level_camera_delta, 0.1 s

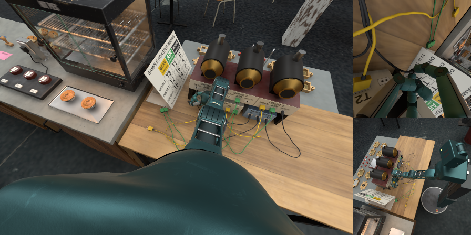R 97 732 521, -67 69 27, -64 -72 25, 20, tips 0 29 104, 12 7 149, -11 6 148. Base. Head 19 60. Camera 815, 0 87 50, 100 0 0

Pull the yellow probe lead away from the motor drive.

R499495500500500500485i486492490m514492490
